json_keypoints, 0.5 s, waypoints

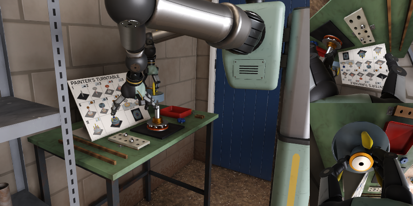R 659 -364 153, -3 3 -100, -100 -1 3, 50, tips 0 -35 144, 23 17 146, 0 32 147, -23 27 147. L 485 169 169, 36 -38 -85, 67 74 -4, 122, tips 0 71 145, 23 -102 129, 0 -69 147, -23 -102 129. Base. Camera -15 979 425, 42 -88 -24, -90 -43 -1
{"right": {"points": [662.7, -368.0, 272.4, 694.4, -363.9, 151.6, 624.6, -364.4, 153.5], "thumb": [0.0, -35.1, 144.3], "index": [23.0, 17.2, 145.9], "middle": [0.0, 32.4, 146.7], "ring": [-23.0, 27.4, 146.6]}, "left": {"points": [441.5, 214.3, 271.1, 532.6, 221.5, 165.8, 437.2, 116.4, 171.8], "thumb": [0.0, 71.1, 145.0], "index": [23.0, -102.3, 129.2], "middle": [0.0, -68.7, 146.9], "ring": [-23.0, -102.3, 129.2]}, "base": [0.0, 0.0, 0.000]}

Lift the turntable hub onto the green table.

{"right": {"points": [671.2, -370.1, 207.0, 697.6, -367.2, 86.7, 642.2, -367.6, 87.3], "thumb": [0.0, 0.6, 130.4], "index": [23.0, -0.3, 138.9], "middle": [0.0, 11.6, 141.3], "ring": [-23.0, 5.6, 139.3]}, "left": {"points": [439.9, 215.2, 271.4, 531.0, 222.0, 166.3, 435.9, 117.3, 172.3], "thumb": [0.0, 70.3, 145.2], "index": [23.0, -102.1, 129.3], "middle": [0.0, -69.0, 146.8], "ring": [-23.0, -102.1, 129.3]}, "base": [-0.7, 0.1, 0.000]}
